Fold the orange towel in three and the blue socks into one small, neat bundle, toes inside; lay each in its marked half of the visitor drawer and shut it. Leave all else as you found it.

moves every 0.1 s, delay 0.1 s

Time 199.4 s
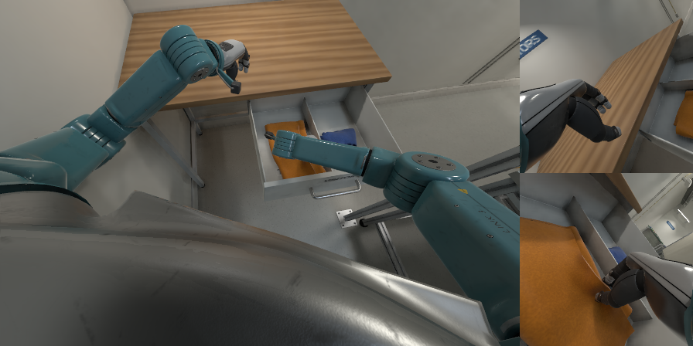C566 R544645332511599502583490555004t515533625i521552626m504552626e573574277 L487588366510594532461533414040t515481625i521426626m504425625e411579303

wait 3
R500500500
hold
hold
R500500499
hold
hold
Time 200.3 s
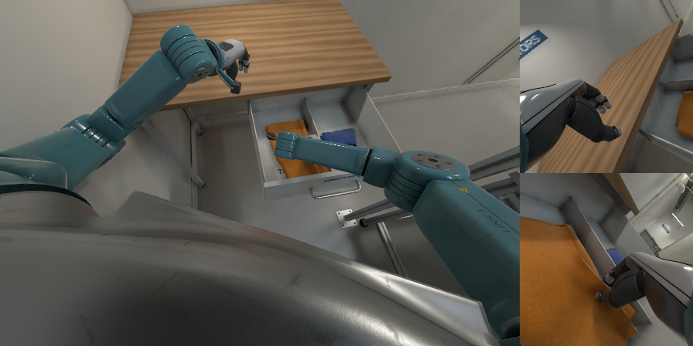C566 R546645332515599502582486555004t515534625i521553626m504552626e573574277 L487588366510594532461533414040t515481625i521426626m504425625e411579303

hold
R493500498
R486499497
R482498496
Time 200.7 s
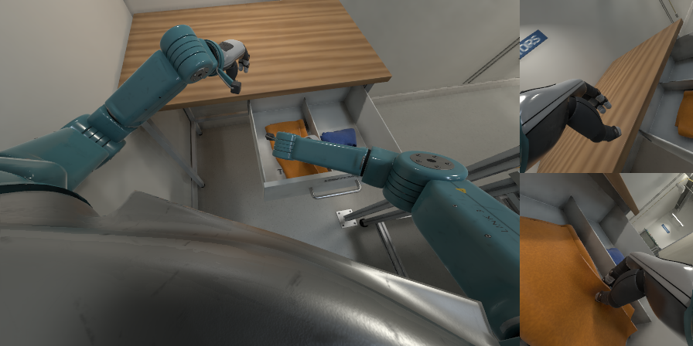C566 R545645332515599502583486555004t514534625i521553626m504552626e573574277 L487588366510594532461533414040t515481625i521426626m504425625e410579303

R483498496500499500500
R489499498t502514496i500492497m500497498
Rt501506498i500501499m500503499
R500500500t501501499i500507499m500507499
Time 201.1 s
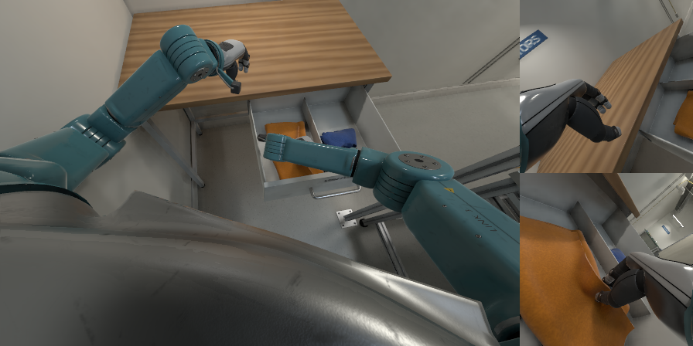C566 R539644331515599503582486556004t515533625i521553626m504553626e568575277 L487588366510594532461533414040t515481625i521426626m504425625e411579303

Rt500500499i500506499m501506499
Ri500505498m501505499
Ri500503499m500502500
Ri500501500
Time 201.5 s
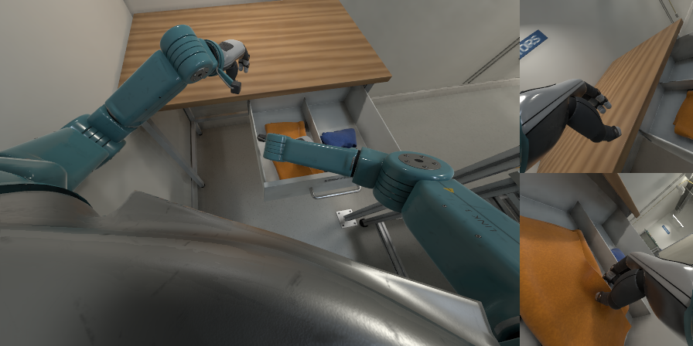C566 R539644330515599503582486556012t515534624i521560625m504560625e568575277 L487588366510594532461533414040t515481625i521426626m504425625e411579303

Rt500501500i500502501
Rt501506499i500498500m500499500
Rt501500500i500499500
Rt500499500i500498500
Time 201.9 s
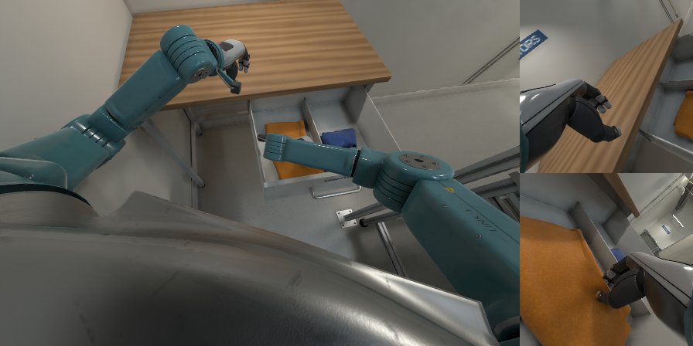C566 R539644330515599503582486556009t515537624i521561625m504560625e568575277 L487588366510594532461533414040t515481625i521426626m504425625e411579303

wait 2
Rt500504500i500495500m500495500
R500501500
Ri500495500m500495500
Rt500504500i500495500m500495500
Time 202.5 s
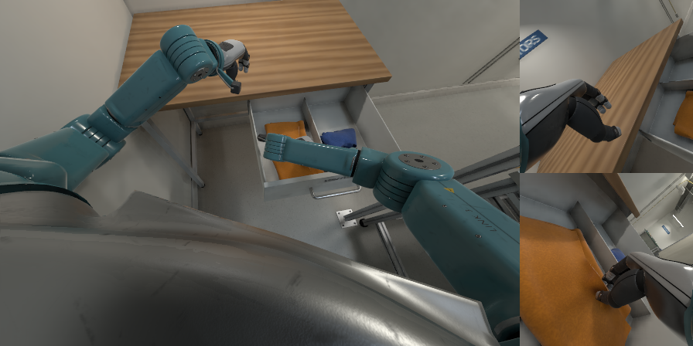C566 R539644331515599503582486556007t515536624i521558625m504558625e568575277 L487588366510594532461533414040t515481625i521426626m504425625e411579303

Rt500504500i500495500m500495500
Rt500505500i500494499m500494500
Rt500507499i500493498m500494499
Rt500507498i499495498m500497498
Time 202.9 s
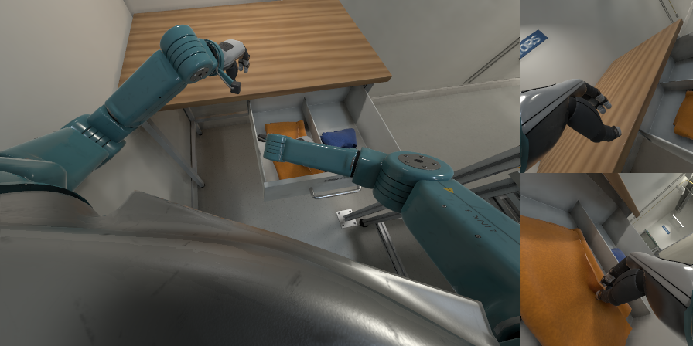C566 R539644330515599503582486556001t515537625i521554626m504552626e568575277 L487588366510594532461533414040t515481625i521426626m504425625e411579303

R505499502500500499500t500513496i499491497m501496497
R510498504500500498500t501518494i498488496m501494497
R512498505500501498500
R512498504500500498500i499488495
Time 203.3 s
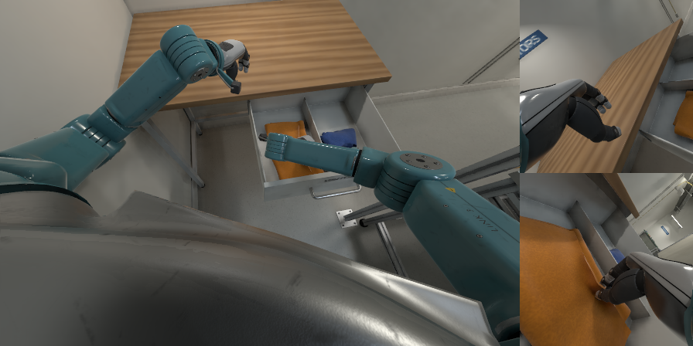C566 R541644331516599503582485555000t516537626i521553626m504551626e569574277 L487588366510594532461533414040t515481625i521426626m504425625e411579303

R512498504501500498500t501519493i499488495
R511498504501500498500
R507499503m500494497
R503499501500500499500
